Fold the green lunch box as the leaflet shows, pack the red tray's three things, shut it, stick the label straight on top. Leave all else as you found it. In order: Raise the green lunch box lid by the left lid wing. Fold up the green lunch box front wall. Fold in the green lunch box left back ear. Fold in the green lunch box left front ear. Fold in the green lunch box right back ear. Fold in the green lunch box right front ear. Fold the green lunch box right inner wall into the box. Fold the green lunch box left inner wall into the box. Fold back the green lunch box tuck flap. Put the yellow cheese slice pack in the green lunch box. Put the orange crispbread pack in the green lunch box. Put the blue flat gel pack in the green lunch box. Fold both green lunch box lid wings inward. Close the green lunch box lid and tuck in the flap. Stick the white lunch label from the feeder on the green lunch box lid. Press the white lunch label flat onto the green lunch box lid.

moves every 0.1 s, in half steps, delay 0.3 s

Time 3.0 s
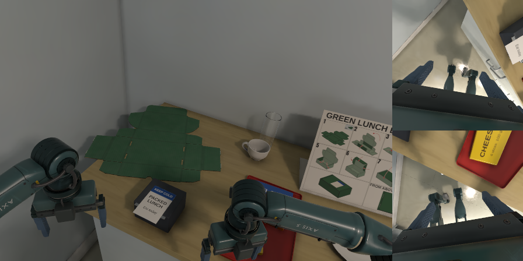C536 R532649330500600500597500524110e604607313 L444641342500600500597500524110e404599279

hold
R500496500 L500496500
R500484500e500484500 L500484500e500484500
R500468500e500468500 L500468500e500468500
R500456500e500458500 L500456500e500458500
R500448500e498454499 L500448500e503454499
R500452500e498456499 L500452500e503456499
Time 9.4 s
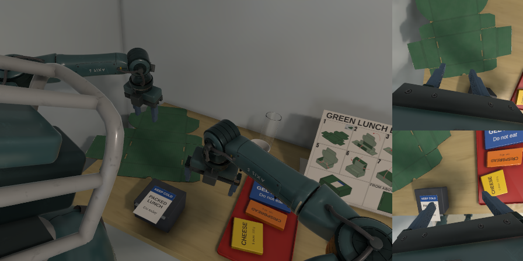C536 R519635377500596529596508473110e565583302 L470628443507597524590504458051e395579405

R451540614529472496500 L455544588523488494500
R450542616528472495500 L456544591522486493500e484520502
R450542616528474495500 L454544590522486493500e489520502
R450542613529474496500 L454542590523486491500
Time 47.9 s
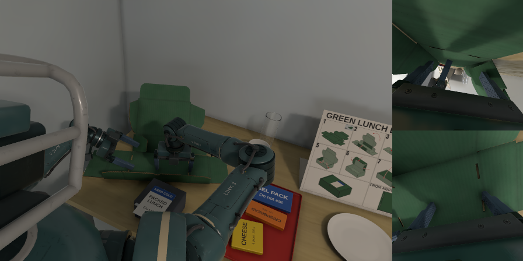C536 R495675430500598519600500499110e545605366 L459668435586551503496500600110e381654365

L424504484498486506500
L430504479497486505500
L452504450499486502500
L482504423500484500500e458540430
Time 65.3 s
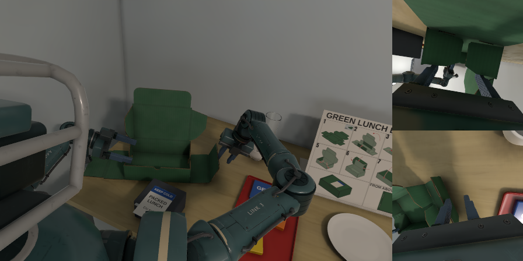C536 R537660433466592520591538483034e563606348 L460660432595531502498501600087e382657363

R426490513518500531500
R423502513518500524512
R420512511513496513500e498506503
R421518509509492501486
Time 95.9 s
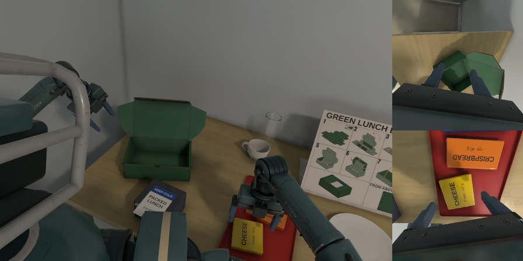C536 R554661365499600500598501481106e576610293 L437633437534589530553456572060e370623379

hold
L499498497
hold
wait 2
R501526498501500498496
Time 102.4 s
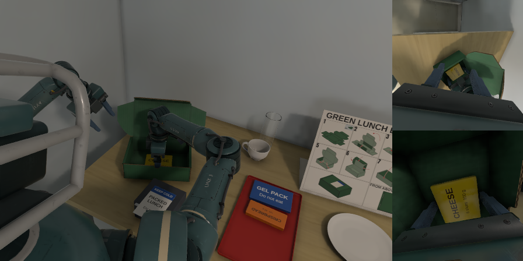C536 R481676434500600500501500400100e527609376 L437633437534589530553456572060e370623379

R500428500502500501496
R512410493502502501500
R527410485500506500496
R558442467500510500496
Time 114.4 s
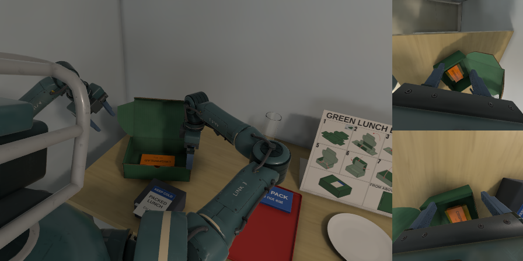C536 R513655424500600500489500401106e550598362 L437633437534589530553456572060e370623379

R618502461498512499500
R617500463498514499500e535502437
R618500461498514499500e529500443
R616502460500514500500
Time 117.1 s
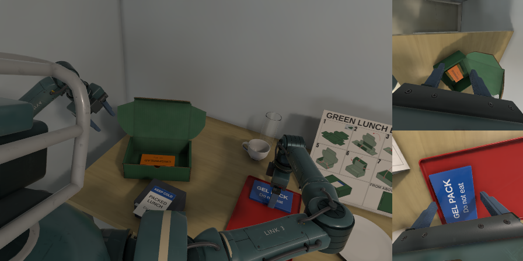C536 R581673402500600500462500407102e573607328 L437633437534589530553456572060e370623379

hold
R500504500500500500496
R500500500
R498500499500500500496
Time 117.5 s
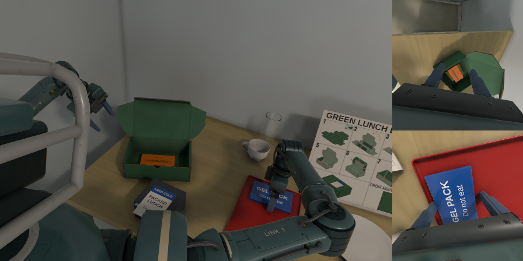C536 R581675401500600500462500407098e573607327 L437633437534589530553456572060e370623379

hold
R501500498500500500496
hold
R500496500
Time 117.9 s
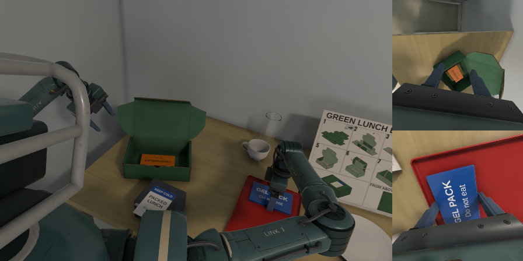C536 R581675401500600500462500407090e573607327 L437633437534589530553456572060e370623379

R500476500
R498448503
R486422507500498500500
R467408514e496474507
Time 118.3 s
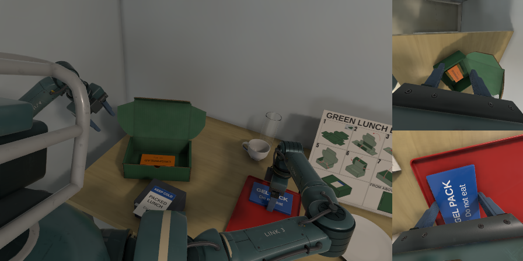C536 R581675401500600500462500407090e573607327 L437633437534589530553456572060e370623379

R434420523500494500500
R407446534499488502500
R391472540499486502500
R383488541500486500500
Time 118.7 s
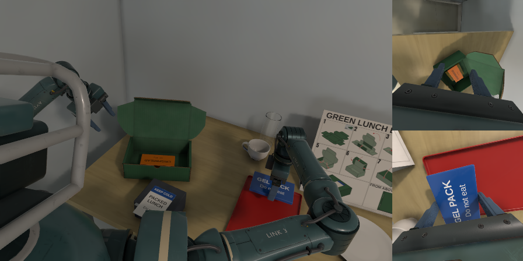C536 R576658403500600500464500407090e573602328 L437633437534589530553456572060e370623379

R378498541500486500500
R379500544502486501500
R382500543502486501500e460486567
R381502540500486500500
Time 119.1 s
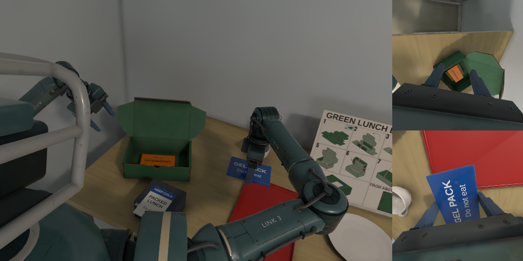C536 R552652411501600500474500404090e568600339 L437633437534589530553456572060e370623379

R380500542500486500500
R380502542502486501500
R380502542502486501500
R380502542502486501500
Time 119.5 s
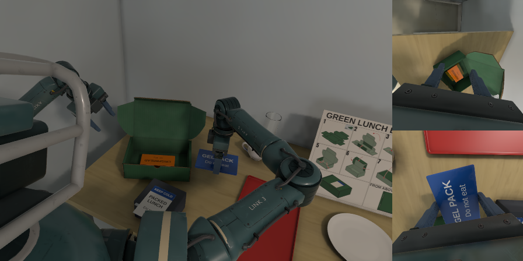C536 R526653419501600500484500401090e557598354 L437633437534589530553456572060e370623379

R383502541500486500500e414494563
R387500539500488500500e413496554
R405498533502490501500e423496542
R434500523502492501500
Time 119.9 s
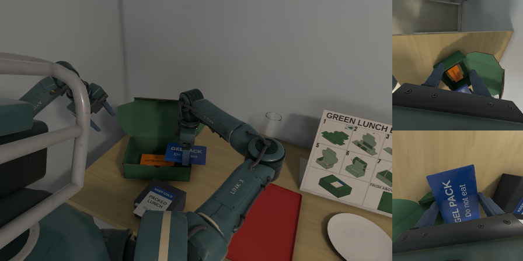C536 R499653428500600500494500400090e540598369 L437633437534589530553456572060e370623379

R468500512
hold
hold
hold
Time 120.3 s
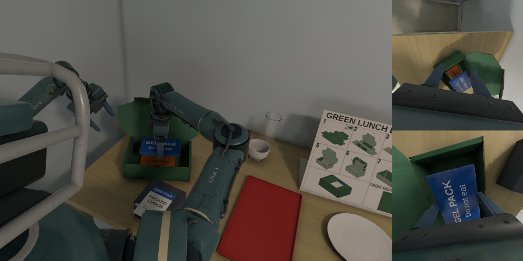C536 R481654434500600500502500400090e527597376 L437633437534589530553456572060e370623379

hold
hold
hold
hold
hold
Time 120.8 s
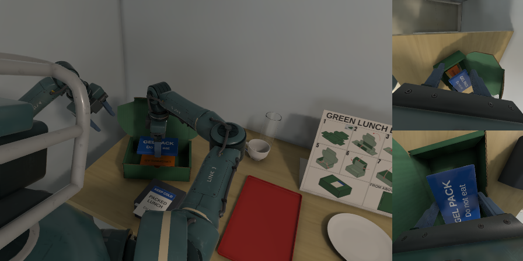C536 R481654434500600500501500400090e528597375 L437633437534589530553456572060e370623379

R501526498
R501554498
R499564497
R498556499
R500536500
R500520500497500501511
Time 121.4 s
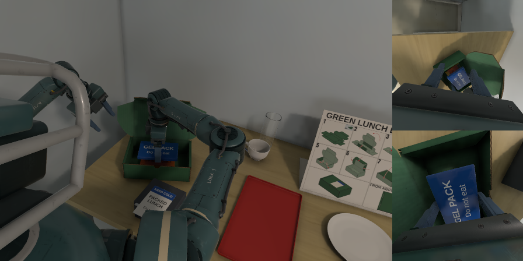C536 R481663434500600500501500400090e528602376 L437633437534589530553456572060e370623379

hold
R498502499500500500500
hold
R503494499 L500500500499498497495
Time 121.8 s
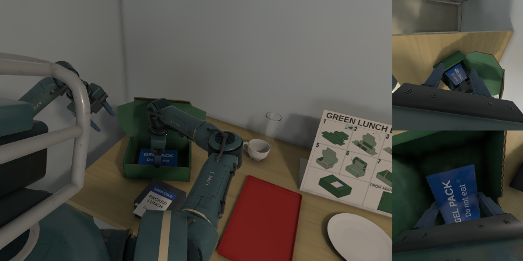C536 R481668434500600499501499400099e527605376 L437633437534589530553456572060e370623379

R503462499 L501498506494484491500
R507430500502502501496 L501494513485466483500
R531418497503512509500 L502490516480454477500
R563422492503522517496 L504488519476446472500
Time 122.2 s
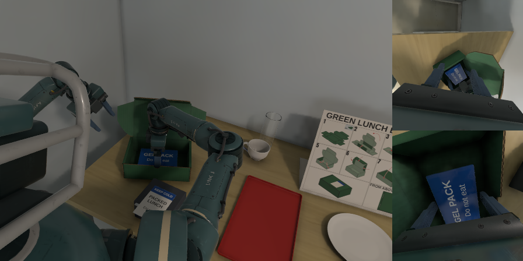C536 R481667434500600499501499400101e528604376 L437633437534589530551455574060e370623379

R592436490503532524500 L505488521475444469500
R607448488503538528496 L503488521475442469500
R610452490503540531500 L502490523475442469500e514512500
R605452499505540532496 L502490523475442469500e516510501
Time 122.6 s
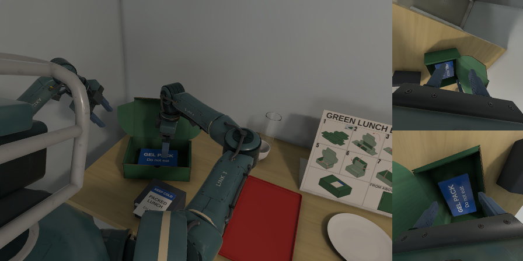C536 R491650433492600502490502401093e536598372 L438631441540587529513463592055e372624379

R584452526504544534500 L503488521474444470500e514506500
R563450553504550537496 L500488522474442470500e513508499
R546450575505552539500 L500490524475442469500
R537452585506552541496 L503492524477444470500
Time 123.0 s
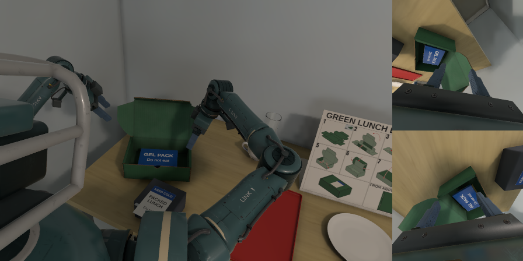C536 R515638434467594513456497410085e556598356 L438628446548582532461488591055e375626379

R522470582505546535500 L511504527479452474500
R506494574504538527496 L520522531483462479500
R485524555503520514500 L528536531491478489500
R474538535502506504496 L528542526
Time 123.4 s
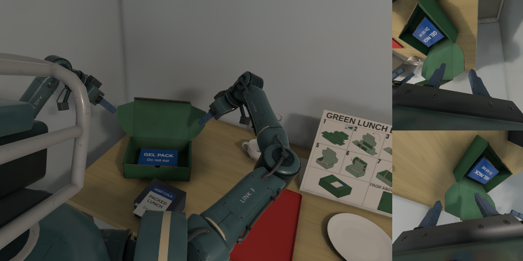C536 R523629449451582529431484429077e554599358 L438626451551578537430512570055e377627379

R480528515 L519528515
R492510504500500500496
hold
R500500500500500500496
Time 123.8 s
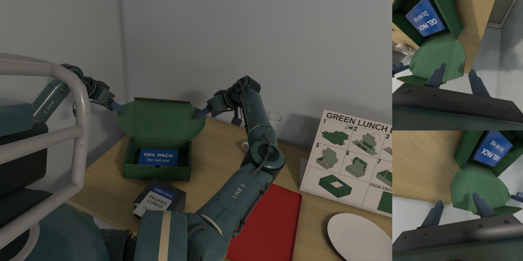C536 R520633459447577537424477439069e548602364 L444634457551577539422521559055e382629379

hold
R497502501501500498497 L502502501
R487514501503500499500 L513514506503500499500
R481528504504500501500 L524528514
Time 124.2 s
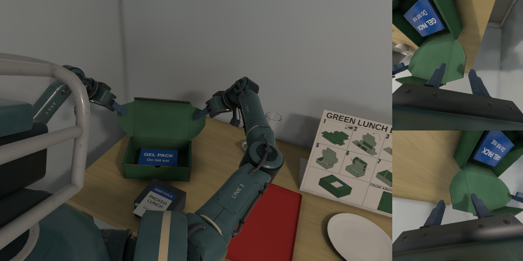C536 R520634459447577537424477439061e547603365 L444634457551576540422521559055e383629379

R480532508 L525532517
R483526510501502498492 L519524515502500501492
R488514507499508497500 L510514507501494503500
R496504499499516494486e515490486 L503504499501484506485
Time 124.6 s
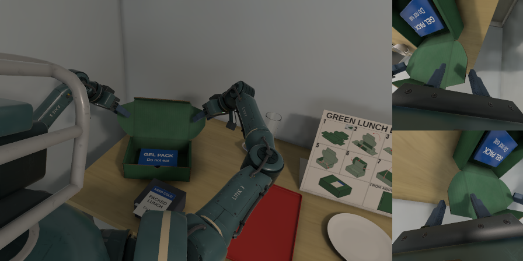C536 R517638460447576538424479438058e548604364 L447639459551576540422521560055e384630378

R495496489501528491500 L507498490502472508500e512512496
R492492480502538487488 L512494482501460513489e519508496
R482492476503546485500 L517494478502452516500e515488503
R474490478504548483490 L518494481504450515492e513466509
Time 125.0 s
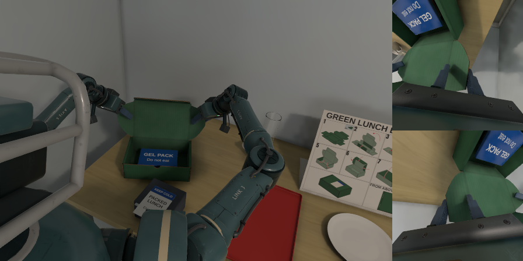C536 R515641461454578543418481446038e549605364 L449641460545577545417518553034e387630378

R472492481504548483500 L518498483504450515500e522454510
R471494485506548485490e483462510 L521498487504450515493e540446508
R472496491505548486500e471466521 L523498491504452515500e555442504
R476500496505542489492e464474529 L523496494505458511495e560446497
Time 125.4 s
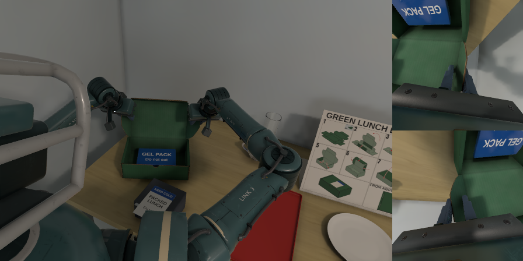C536 R511639455485581557402495481022e554596358 L454640455514580559402505517020e392625379

R484500499504526493500 L516498498504476505500e543468498
L507498497501492503500e516484498
L501500498
hold
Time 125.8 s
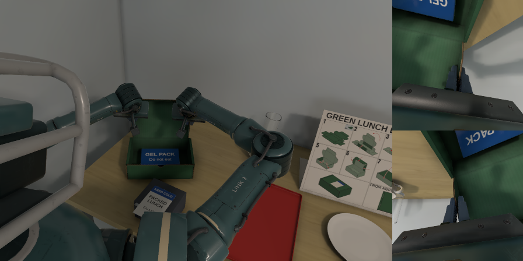C536 R506639454507579561400503509005e550591361 L457639454490578562401497488007e401616380

hold
R500498500500496500515 L501498498499504497513
R503492492499482504500 L497492493499518494500e457502507
R508482484498464511529 L491482484500536490522e423504513
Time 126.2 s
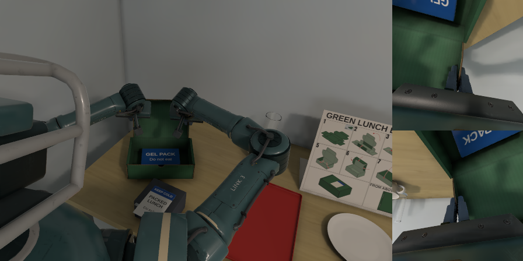C536 R506639454509579561401503511005e548591362 L457639454489578561401496487007e403614379

R518466476500452514500 L482468473499550487500
R525456471501446513540 L475460469501554488540
R524466482504448493540 L476468482506552506540
R519484501514450473540 L483484500513548528539
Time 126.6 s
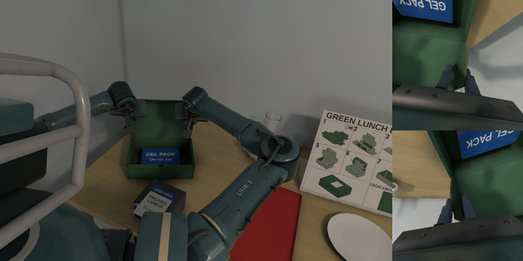C536 R508636452494579561400498492027e553592358 L456636452505578562400501506033e394614381

R515492510519452462500 L488490511517548538500
R517492511521452459500 L485490512520548542500
R515488510521450459500 L484490509520550542500
R515490510519448457500 L484490509520550542500
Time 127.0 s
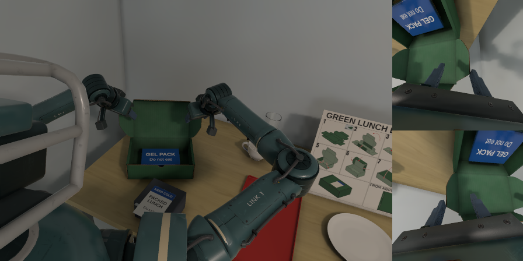C536 R512630449477577560411509455063e560594351 L452631449521576562410490543065e378615381

R513490509519448457500 L486490510520550542500
R513490509521450459500 L486488510520550542500
R515488510522450457500 L486488510520550542500
R515490510522448457500 L487490508520550542500
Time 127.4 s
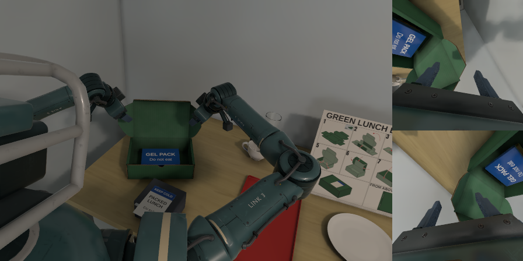C536 R515627451478574563442542430081e561595350 L449628451521573565440457567082e374610381

R513490509521448459500e502498497 L486490510520550542500
R513490509521450459500 L486488510520550542500
R513488509521450459500 L484490509520550542500
R513490509518452459500 L487490508518548541500
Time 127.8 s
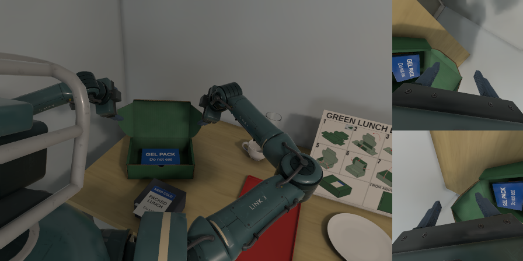C536 R518625453475571566487565425081e561596349 L446626453523570568486433573082e369606380

R510492507515460467500 L490492508514540533500
R506496506511470476500 L494494506510528524500
R505498503506484487500 L496496502507516512500
hold
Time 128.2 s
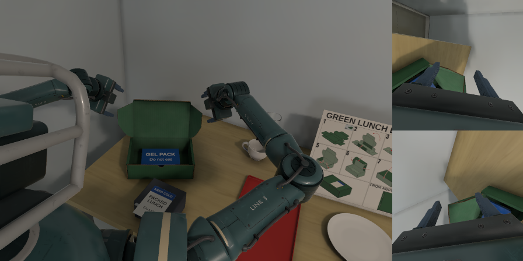C536 R521623455472568567534573440081e562596348 L443623455527568569533427559082e365602379

L498500499500500500500
hold
R500500500499502502460 L500502500498498499468
R498504499489512512460 L501504498490486486500
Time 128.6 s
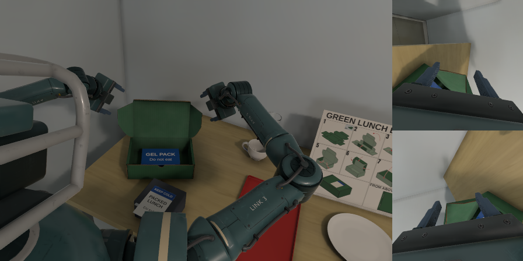C536 R522622456470568567545572447081e562597349 L442623455529567569544427553082e363601379

R497508498479524524460 L503508495482474473500
R497510498472532534461 L502512494474464463500
R498512496469536539500 L502512494470458458500
R498514496466538540500 L504512491470456455500
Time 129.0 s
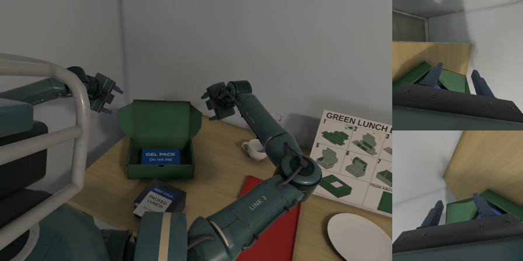C536 R521623456470570565537571440066e561596349 L442623455528568567535427559064e364602379

R497512498464540539500 L504512491470456455500
R495512497466540540500 L504512491468456454500
R495512497465540541500 L503512492468456454500
R495512497465538541500e487496515 L506512492467456456500
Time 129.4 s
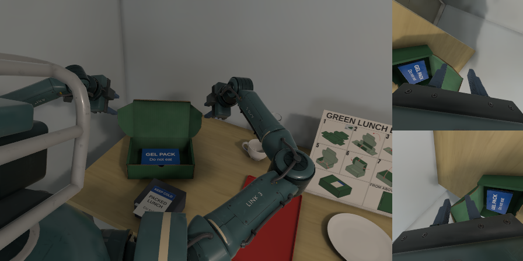C536 R521625455466576556499559419031e559596352 L443626453531573561491438578050e365605379

R495510497466538540500 L504512493469456457500
R495508497466540540500 L504512493470456455500
R494510498465540541500 L503510492470456455500
R494508498469538539500 L504510493470458458500
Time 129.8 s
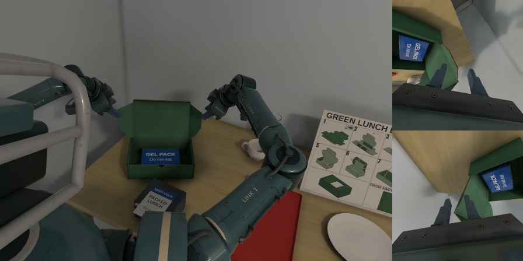C536 R520628454457578546459528413031e556596356 L444629452538576554448469580050e365610379

R493512500472534534496 L507512497474462460495
R481528511481520521500 L518528512484478474500
R465546522 L529544529
R467544524 L529542529
